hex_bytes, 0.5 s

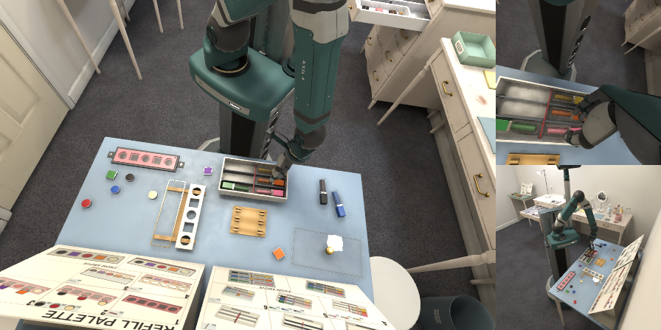R 149 722 349, -40 81 -43, 47 58 66, 33, tips 15 23 124, 21 71 125, 4 71 125. Base. Camera 1599, 8 88 47, 100 -9 0

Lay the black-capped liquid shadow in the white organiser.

61796E6B5830716C14A8F800800800800800800800800800800800800
